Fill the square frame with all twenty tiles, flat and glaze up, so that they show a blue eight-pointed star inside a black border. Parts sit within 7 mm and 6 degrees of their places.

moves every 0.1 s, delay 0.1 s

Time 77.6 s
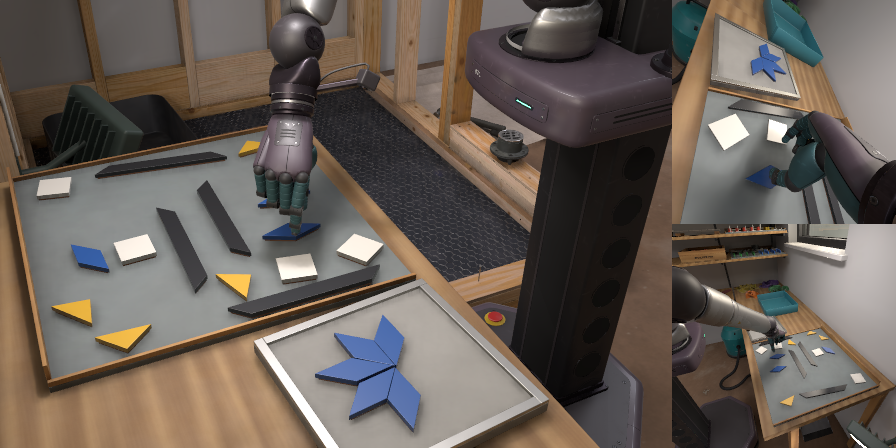C534 R481646470500600500492500400028t514517624i515576626m506543574r490540566l479539559e508543564

R496506512
R498504507
R499502503500499500500
hold
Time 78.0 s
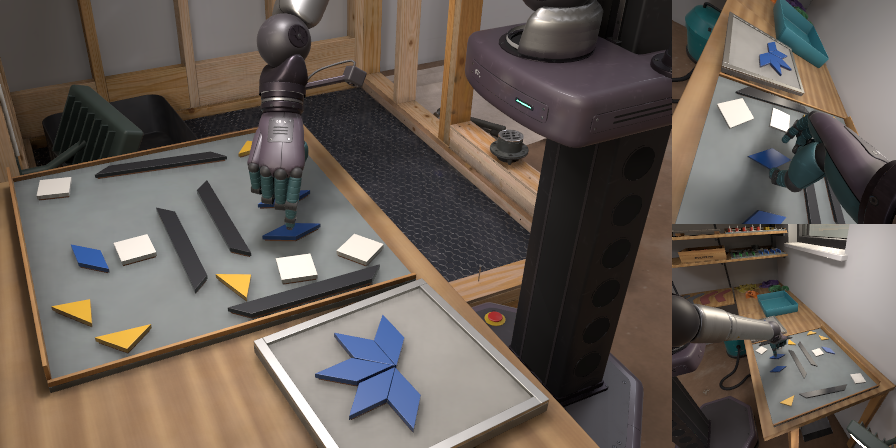C534 R480648474500600500497500400028t514517624i515576626m506543574r490540566l479539559e508547568

hold
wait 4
R502500499
hold
hold
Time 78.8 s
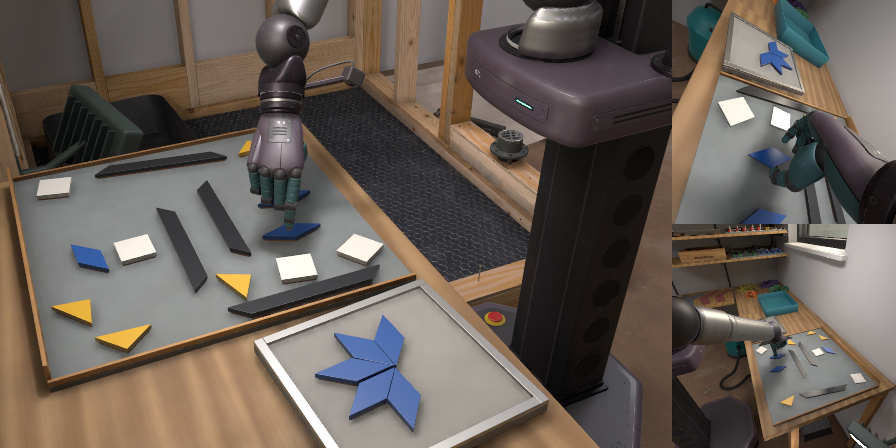C534 R480648474500600500497500400028t514517624i515576626m506543574r490540566l479539559e508547568

hold
R501502500
R501506500
R501511500
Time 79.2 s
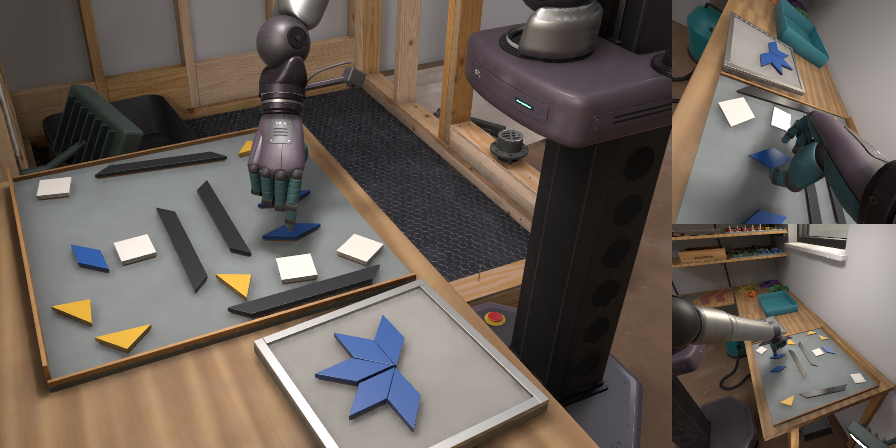C534 R480649474500600500497500400028t514517624i515576626m506543574r490540566l479539559e508547568

R501514500
R501515500
R501515500
R501512500
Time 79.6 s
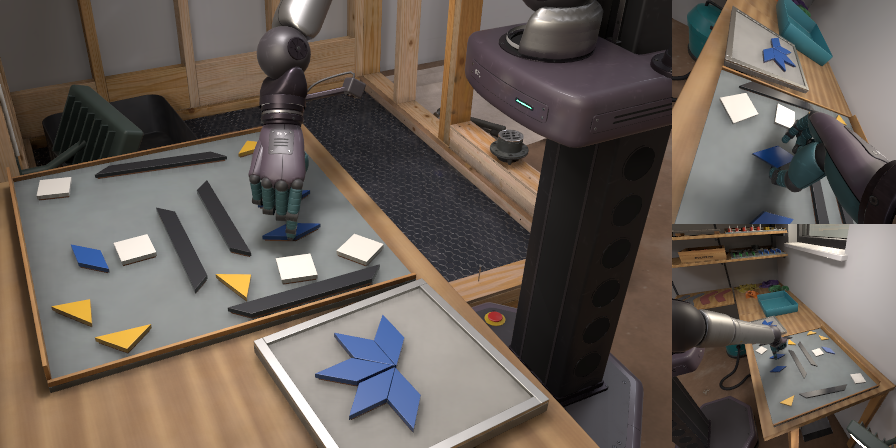C534 R480653474500600500497500400028t514517624i515576626m506543574r490540566l479539559e507549567

R501508500
R501504500
hold
hold
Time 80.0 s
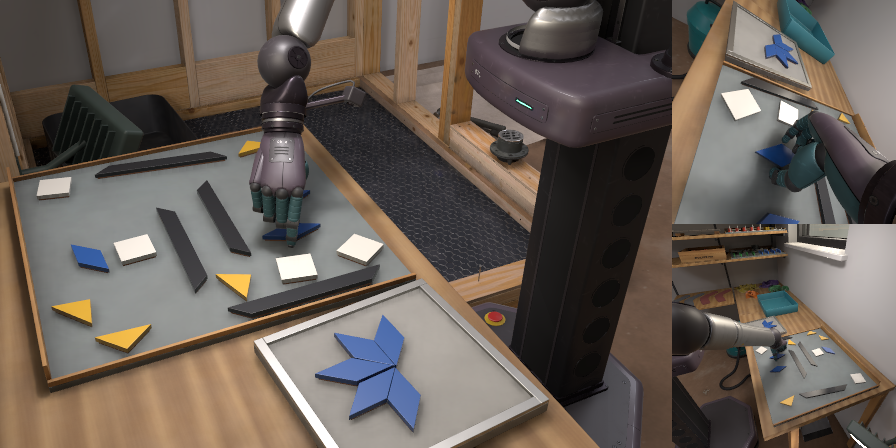C534 R480655474500600500497500400028t514517624i515576625m506543574r490540566l479539559e506551567

Rt500506500i500493500
Rt501502500i501497500
Rt501505499i501494499m500500498r500500498l500500498
Rt501505499i501494499m500500497r500500497
Rm500500497l500500497
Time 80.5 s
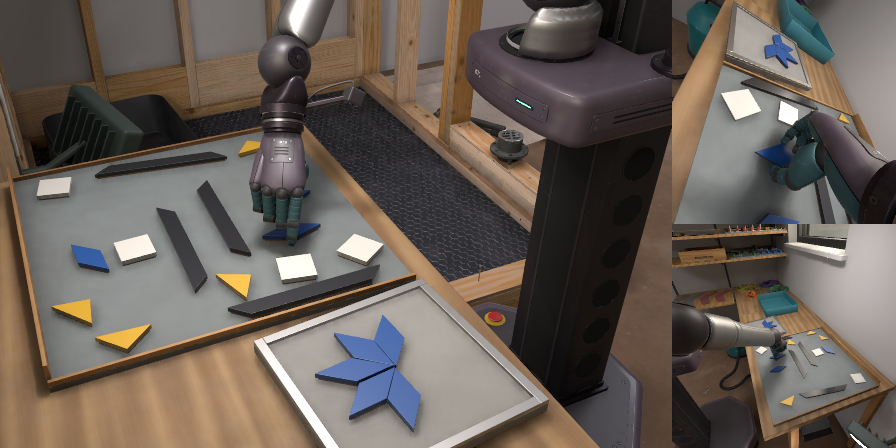C534 R480655474500600500497500400021t515521624i516572625m506543573r490540565l479539558e506552567

Rm500500497r500500497
Rt500503500m500500497l501501498
R501496500i500497500r500501498l500501498
R501491500i500496500m500500498
R502484499t500504500r499501499
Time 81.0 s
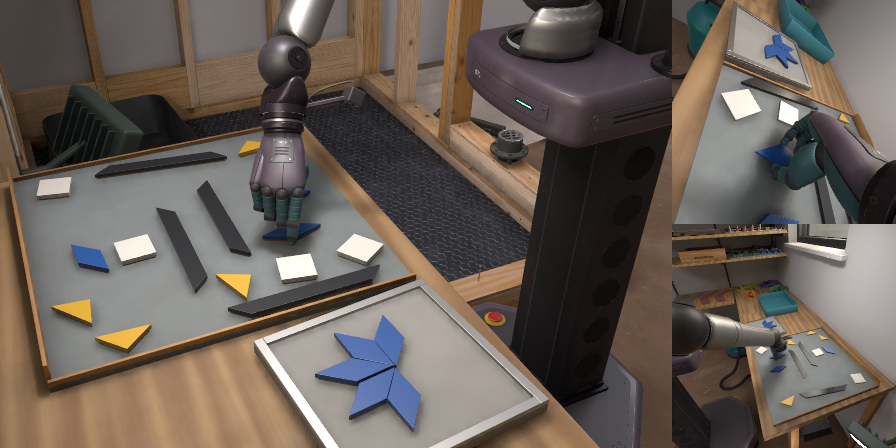C534 R480655474500600500497500400018t515523624i516570625m506543568r490541561l479540555e506551567

R503478496500499500500i500495499
R509474488500497500500t500505499e503486496
R516474478500494500500t500506499i500495499e499485488
R526478463500491500500e491486476
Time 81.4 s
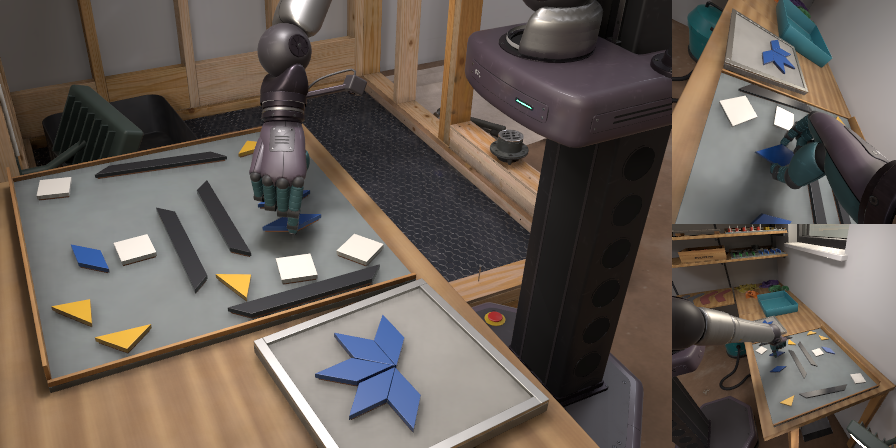C534 R481650473500600500498500400018t515523624i515569625m506543567r490541560l478540555e507548567

R533484451500488500500
R540491442500485500500
R543495438500484500500
R545498436500483500500
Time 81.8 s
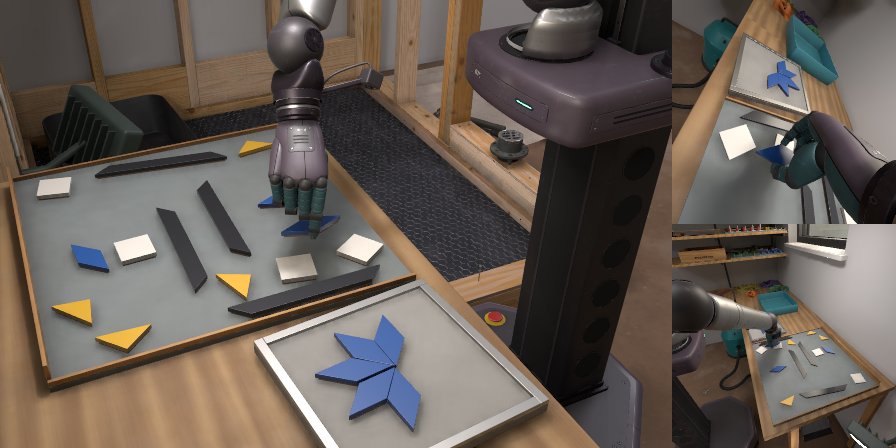C534 R491644457500600500512500401018t515524624i515570625m506543567r490541560l478540555e501543553

R545499435500483500500
R545499435500483500500
R544500437500484500500
R542501440499485500500
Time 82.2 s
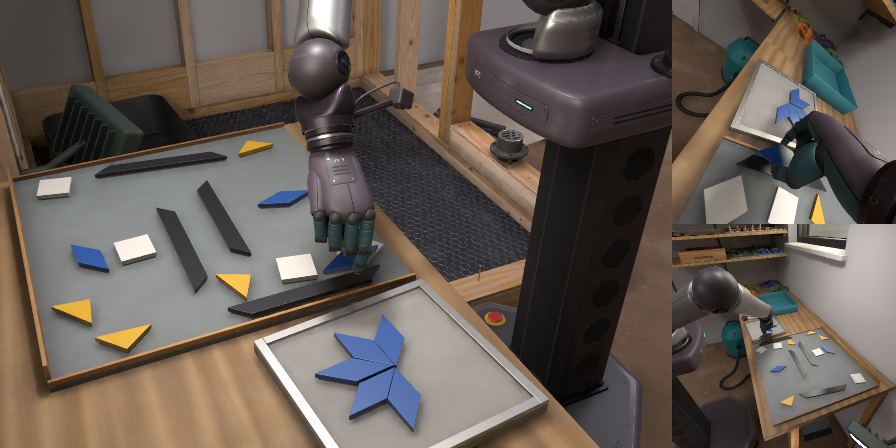C534 R505644437500600500530500405018t515524624i515570625m506543567r490541560l478540555e495543533

R539503445499486500500e489514443
R533505453499488500500
R528507461500490500500
R521507471500492500500
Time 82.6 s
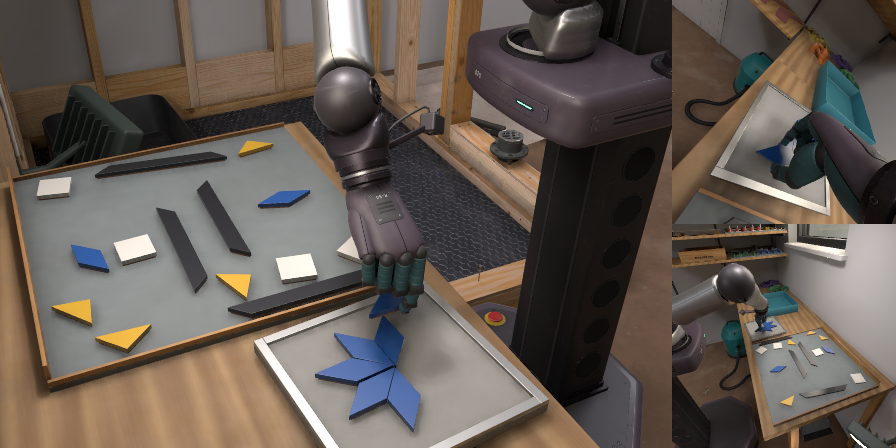C534 R515645422500600500542500409018t515524624i515570625m506543567r490541560l478540555e493545519

R516507479500494500500
R510506487
R506504493499498500500
R503502497
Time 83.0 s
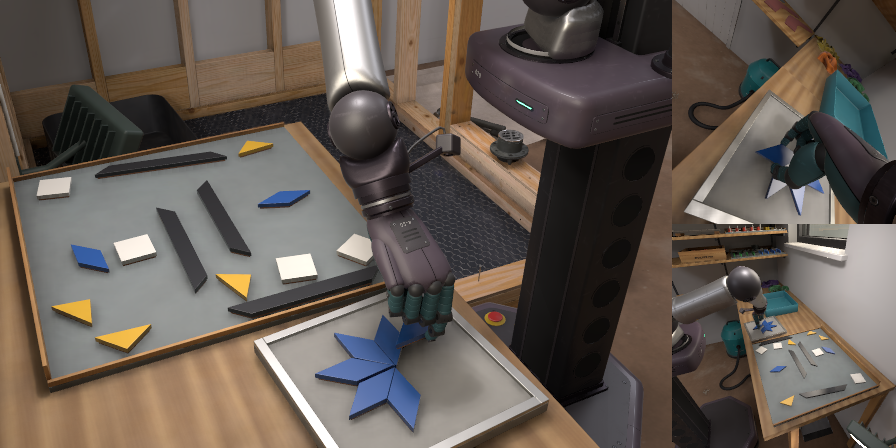C534 R521647414500600501549500413018t515524624i515570625m506543567r490541560l478540555e492549510

R502501499
hold
hold
hold
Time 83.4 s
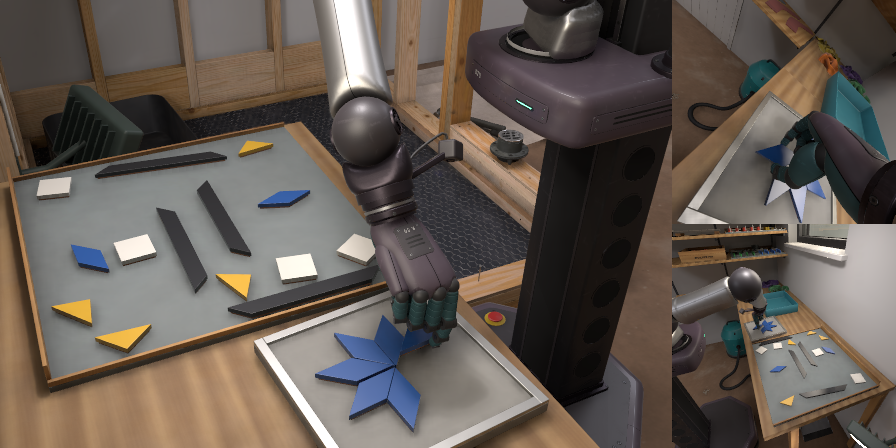C534 R522648412500600500550500413018t515524624i515570625m506543567r490541560l478540555e492550509

Rt499505499i501494499
hold
R500499502
hold
hold
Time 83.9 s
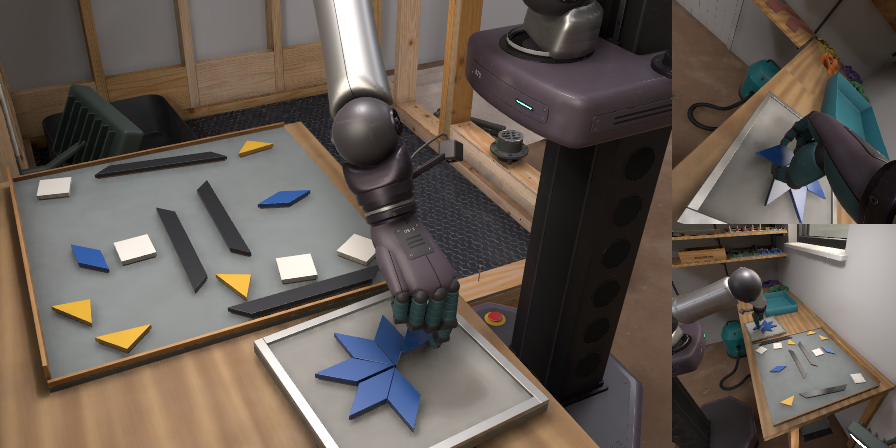C534 R522648413500600500550500413018t514524624i515569625m506543567r490541560l478540555e492550509

hold
hold
R501502502500501501500
R501505502499502502500
R501509502
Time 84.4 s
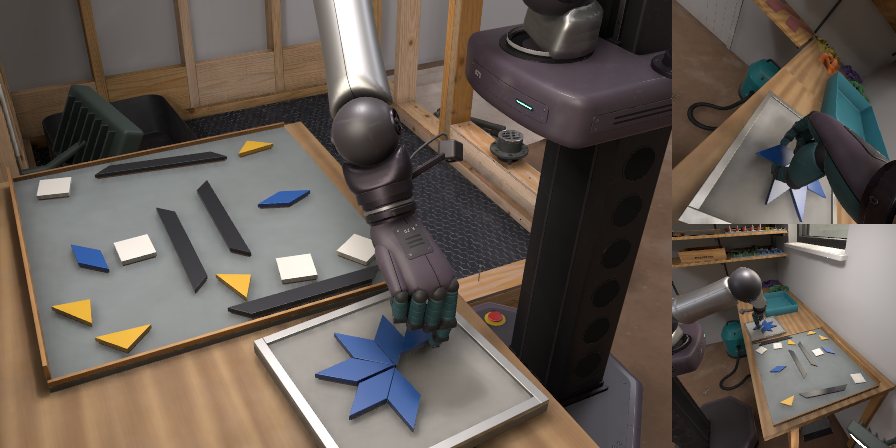C534 R522649413499600500549500413018t514524624i515569625m506543567r490541560l478540555e492549508

R501510501
R501510501
R500508500
R499505500
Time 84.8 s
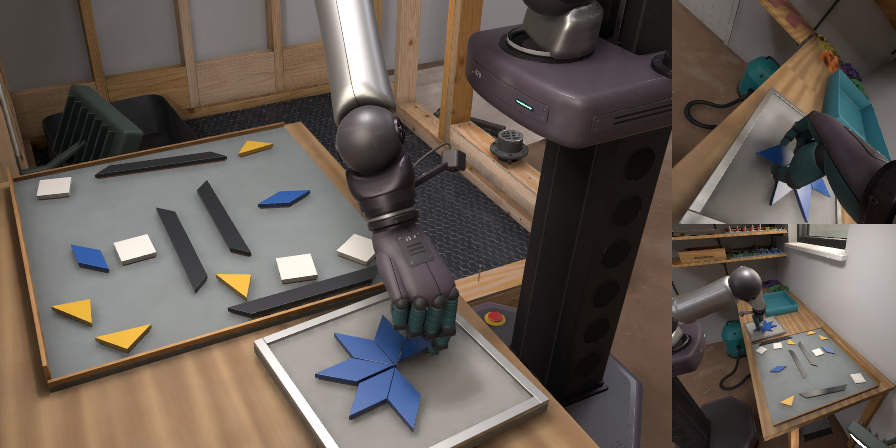C534 R522652413499600499548500412018t514524624i515569625m506543567r490541560l478540555e492550507

R498502500
R498501500
Rt502505499
hold
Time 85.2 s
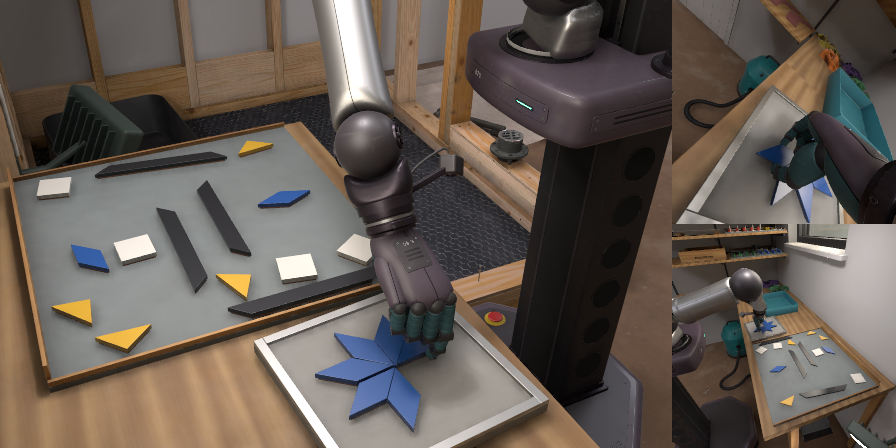C534 R521653413499600499548500412018t514524624i515569625m506543567r490541560l478540555e492551507

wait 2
Rt500504499i500496499
Rt500501500i500499500
Rt500499500i500501500
Rt500497500i500503500
Rt500495500i500505500
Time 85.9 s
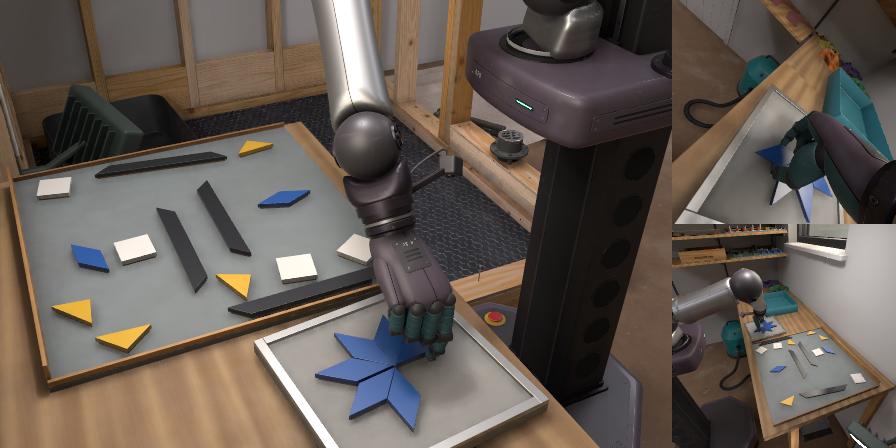C534 R521653412499600499548500412019t515523624i515571626m506543567r490541560l478540555e492551507

Rt500495500i500505500m500500503r500500502l500500502
Rm500500505
Rm500500505
Rm500500504r500500502l500500502
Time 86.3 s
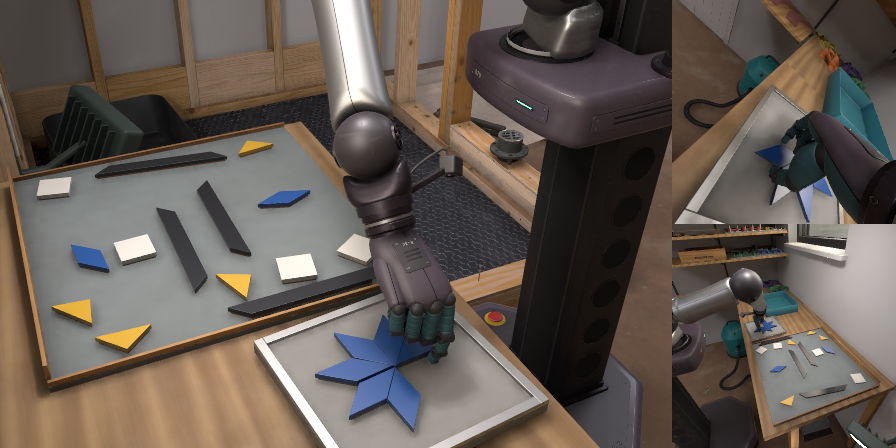C534 R521653412499600499548500412027t515518624i515576626m506543571r490541562l478540556e492551507

R500496501r500500502
R500492501r500500502
R500487502r500500502l501500501
R499482505
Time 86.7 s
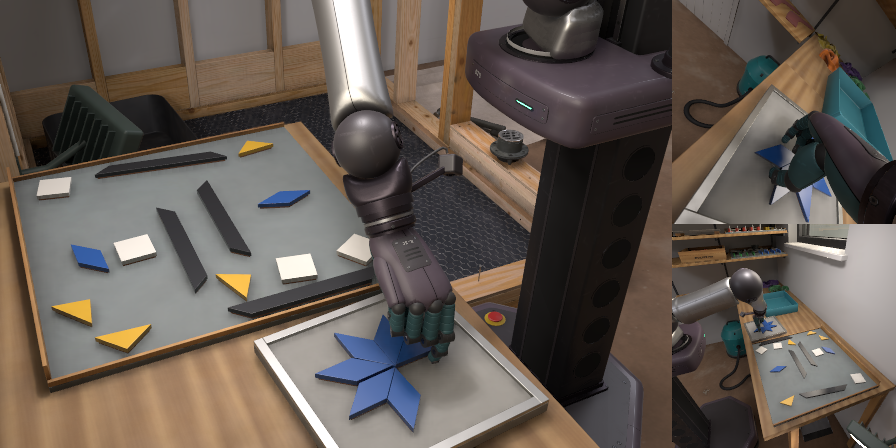C534 R521652412499600499548500412027t515517624i515576626m506543574r490541564l478540558e492550507

R494480513500502500500r500499501
R488479524500503500500r500499501l500499501
R480483539500505500500
R473488552500507500500
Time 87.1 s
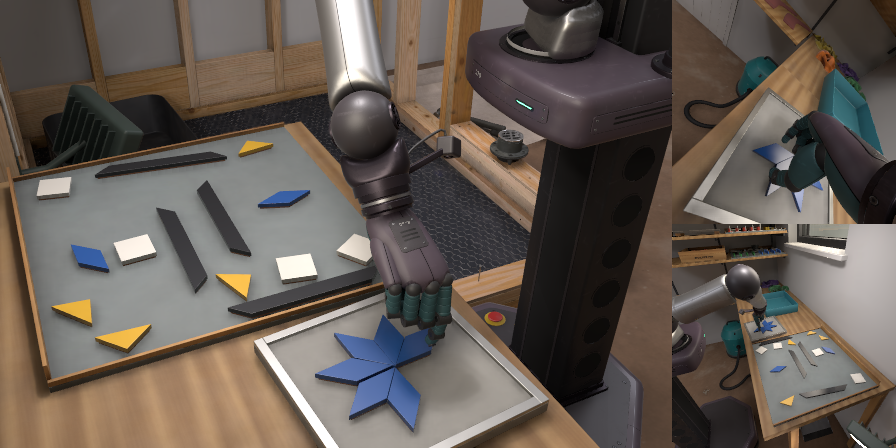C534 R519647415498600499547500412027t515517624i515576626m506543574r490541565l478540559e493547512

R469493561500508500500e506497567
R467496565500509500500l501500500e509501571
R466498567501509499500
R466499568501510499500
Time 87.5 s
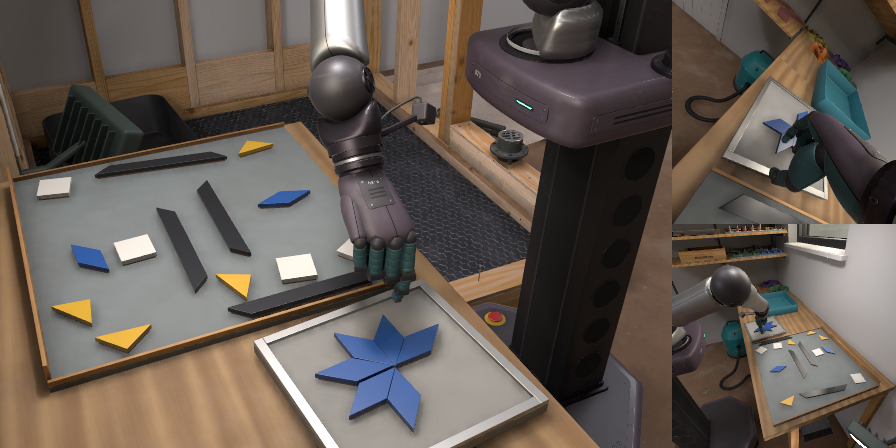C534 R509644435498600499539500408027t515517624i515576626m506543574r490540566l478539559e495545537

R465500568501510499500
R466500569500509500500
R465500569500509500500
R466500568500509500500
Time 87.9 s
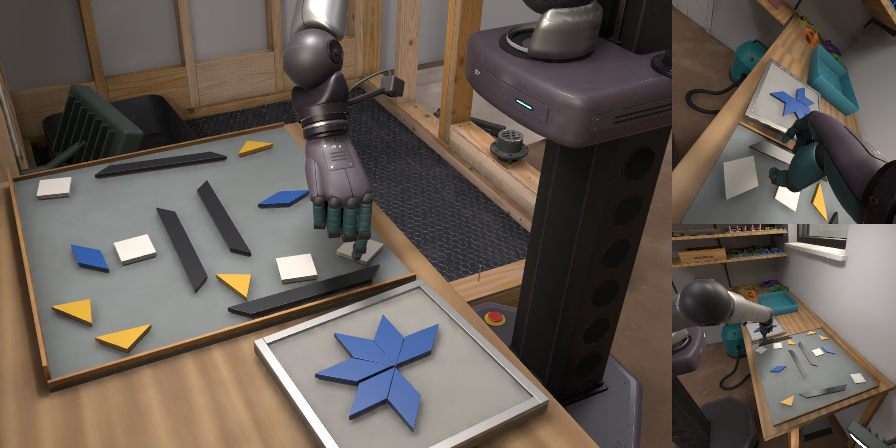C534 R497644456499600500529500404027t515517624i515576626m506543574r490540566l479539559e502547558

R466500567500510499500e533513555
R466500566501509499500e533514550
R468502562501509499500
R471504557501508500500
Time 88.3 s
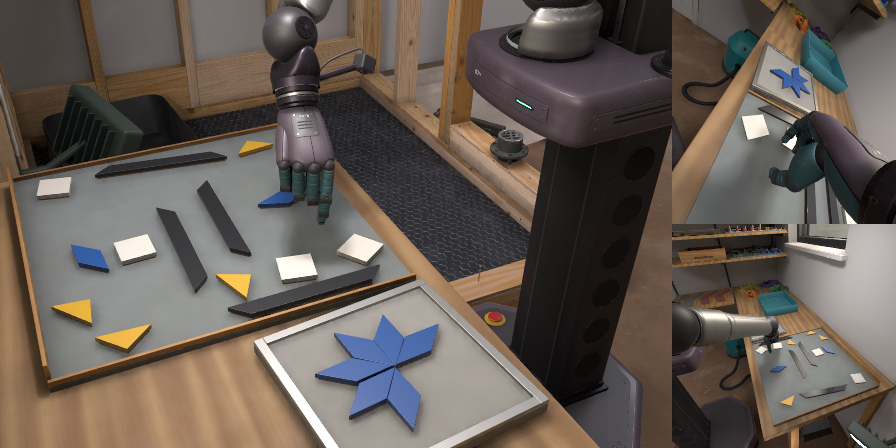C534 R488644474500600499520500402027t515517624i515576626m506543574r490540566l479539559e510550571

R475506549500507500500
R480507542500506500500
R485507532
R489507523501503500500
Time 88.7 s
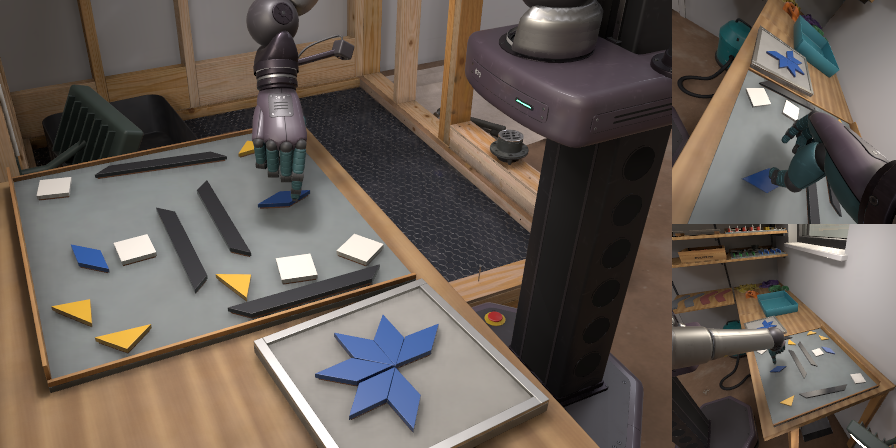C534 R478646492500600499511499401027t515517624i515576626m506543574r490540566l479539559e519555583

R493506514
R496505508
hold
hold
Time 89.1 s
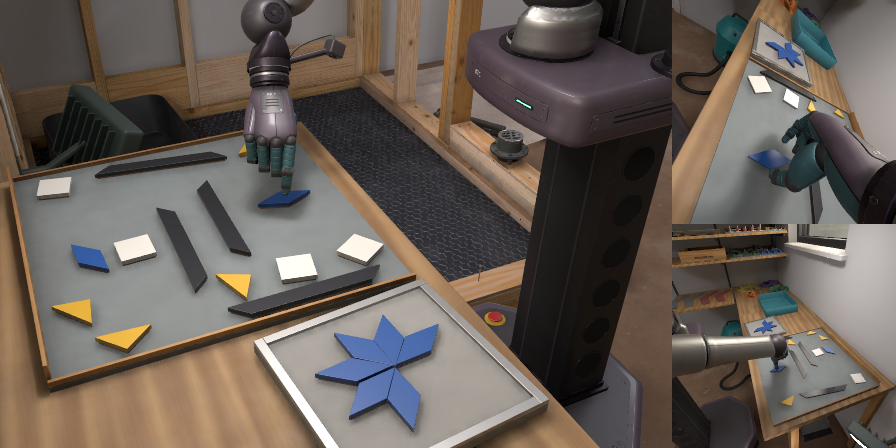C534 R475648496500600500510500400027t515517624i515576626m506543574r490540566l479539559e519556584

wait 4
R501499499
R502499498
hold
hold
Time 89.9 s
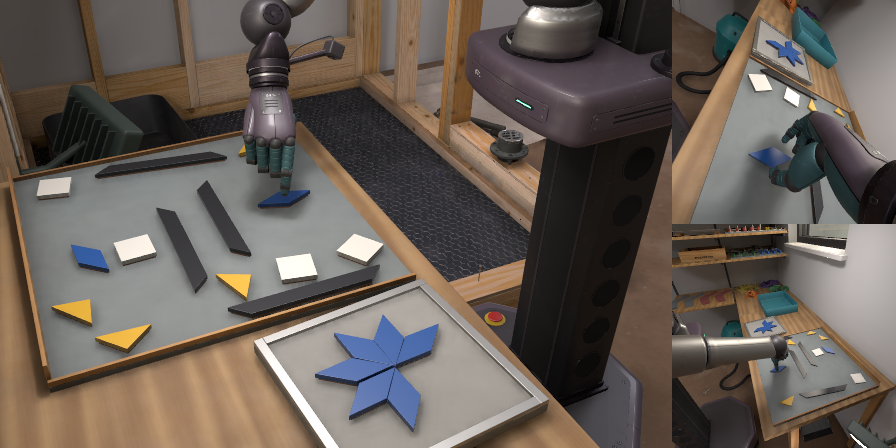C534 R475648496500600500510500400027t515517624i515576626m506543574r490540566l479539559e519556583

hold
hold
R501502500
R501506500
R501511500
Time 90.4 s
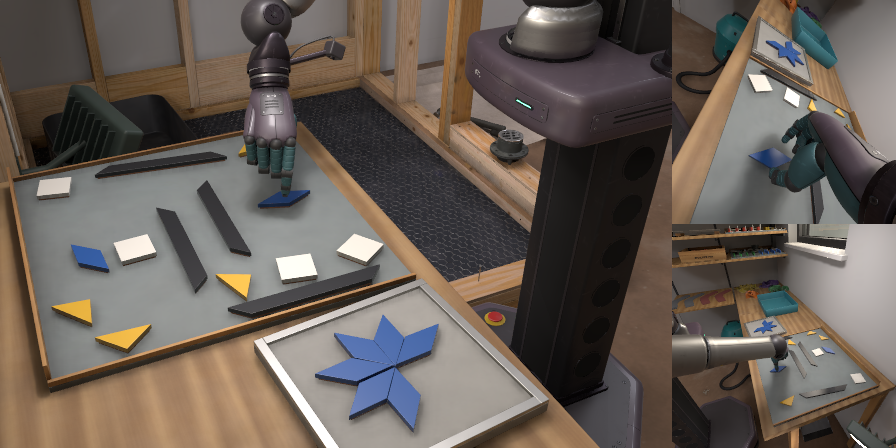C534 R476648496500600500510500400027t515517624i515576626m506543574r490540566l479539559e519556583

R501515500
R501516500
R501515500
R501511500
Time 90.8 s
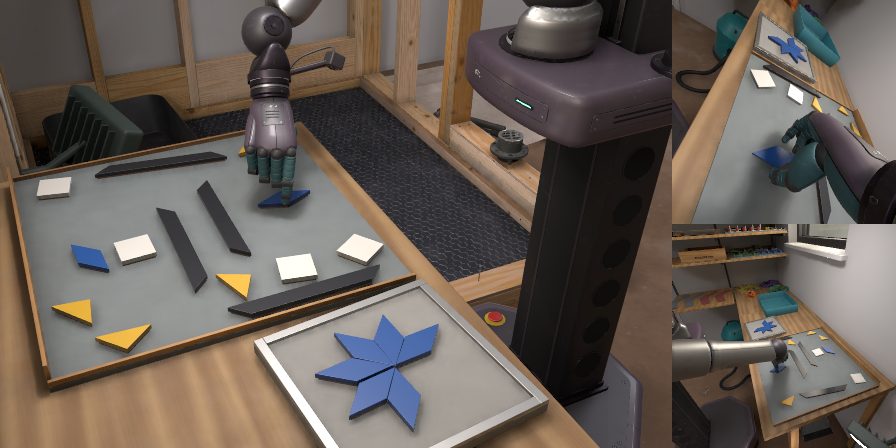C534 R476653496500600500510500400027t515517624i515576626m506543574r490540566l479539559e518559583

R501508500
hold
hold
hold
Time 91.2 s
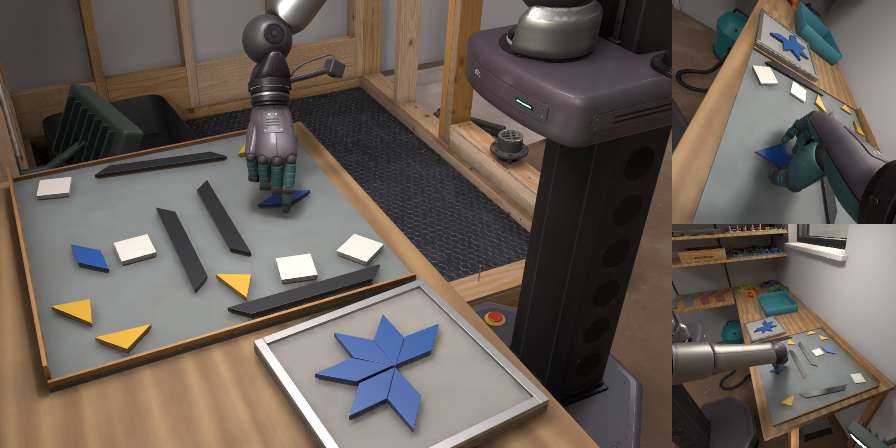C534 R476655496500600500510500400027t515517624i515576625m506543574r490540566l479539559e517560583

Rt500506500i500494500
Rt500502500i500498500
Rt500505499i500494499m500500498r500500498l500500498
Rt500504499i500494499m500500497r500500497
Rm500500497l500500497
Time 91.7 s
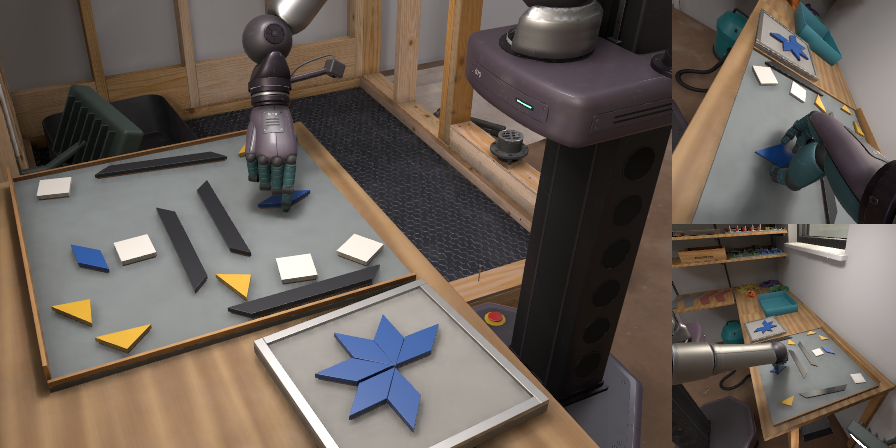C534 R476655496500600500510500400020t515522624i515571625m506543572r490540564l479539558e517560583

Rt500503500m500500497r500500497
R501499500m500500497r500500497l501501498
R501496500t500503500i500497500
R501491500t500503500i501496500m500501498r500501498l500501498
R502484498
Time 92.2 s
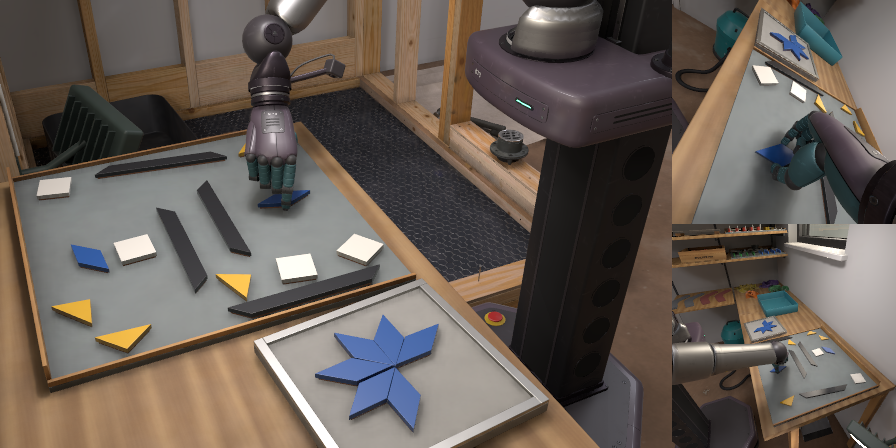C534 R476655496500600500510500400018t515523624i515570625m506543568r490540561l479540555e517560583

R503478496500501500500t500504499i501495499e506489502
R508474487499502500500t500505499e504484498
R513474477500503500500e500479493
R521478462500504500500e491472481
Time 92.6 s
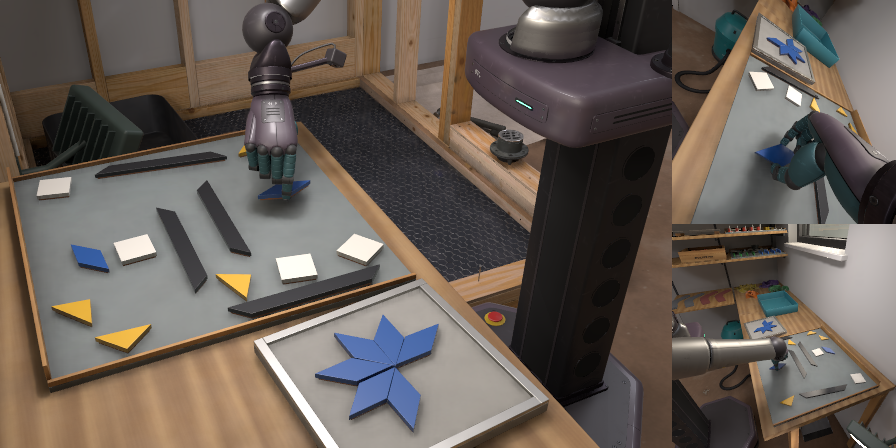C534 R476650495500600500509500400018t515523624i515569625m506544567r490541560l478540554e519557583

R527484450500505500500
R532491442500506500500
R535495437499507500500
R537498435499507500500
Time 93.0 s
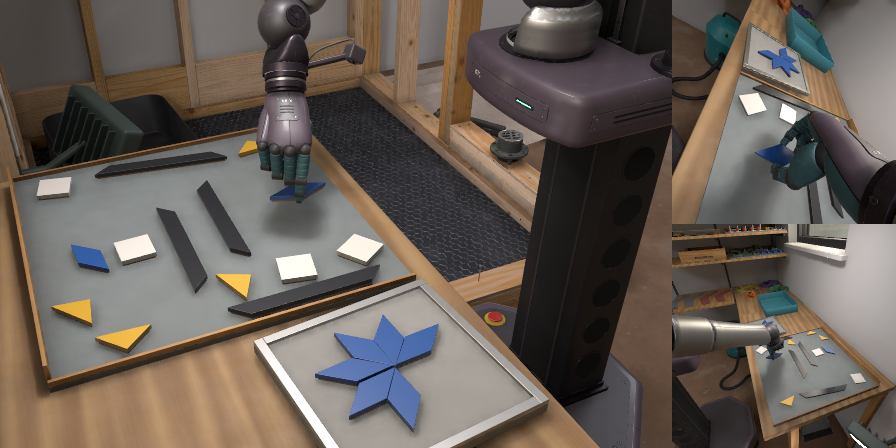C534 R483644482500600500504500400018t515523624i515569625m506544567r490541560l478540554e515547576

R538498434499507500500
R538499434500507501500
R537498434500507501500
R537498434499507501500
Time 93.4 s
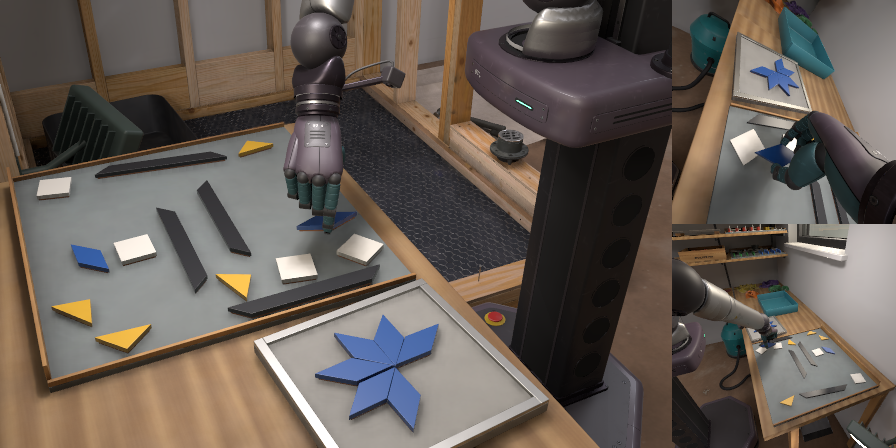C534 R496644459500600501495501400018t515523624i515569625m506544567r490541560l478540554e506529544

R536498434499508500500
R537498434499508500500
R536498434499507501500
R536498434499507501500t501505500
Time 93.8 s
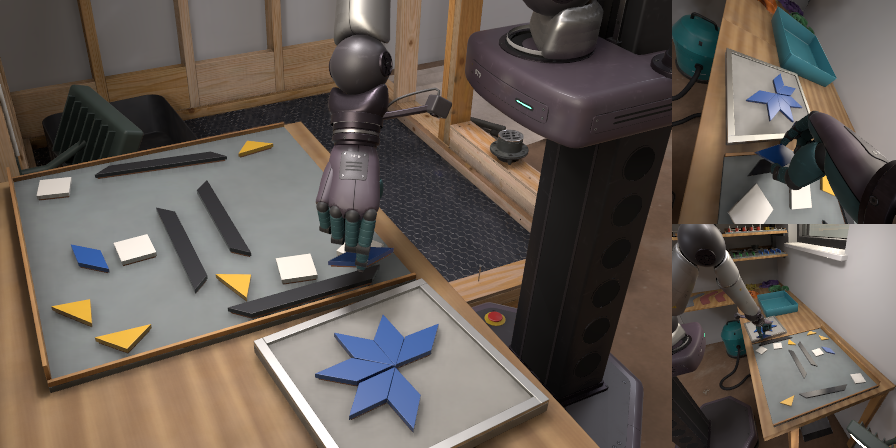C534 R506644441501600500488500401018t515523624i515569625m506544567r490541560l478540554e509519518

R535498436500507501500
R534500440500506501500
R531502444500506501500
R528504452499505501500
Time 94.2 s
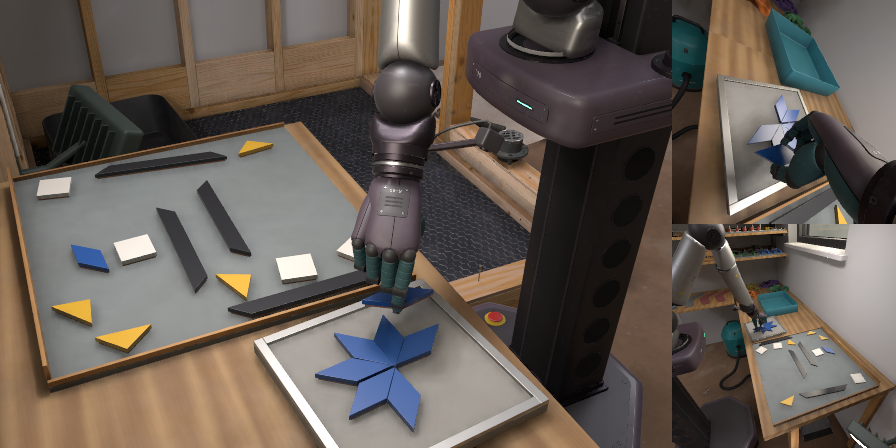C534 R518644419500600500479500402018t515524624i515570625m506544567r490541560l478540554e525514484

R524506460499504500500
R518507470499503500500
R513507479500502500500
R508505487
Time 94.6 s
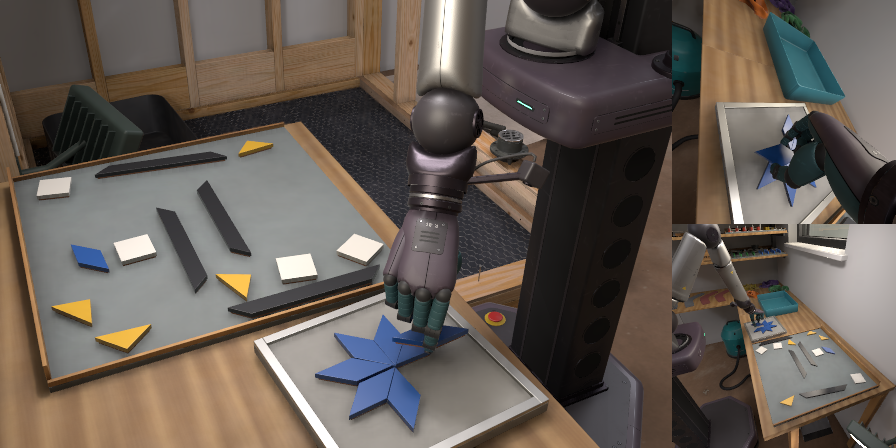C534 R524646407500600500475500403018t515524625i515570625m506544567r490541560l478540554e532515474

R505504493500501501500
hold
hold
hold
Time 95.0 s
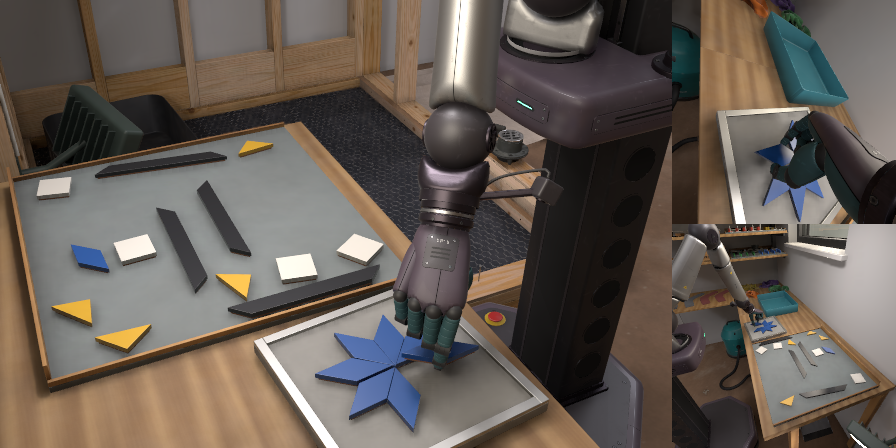C534 R526648404500600500474500403018t515524625i515570625m506544567r490541560l478540554e535517469

hold
R501499501
hold
R501501501501500500500
R500504501502500499500
R500507500503500499500
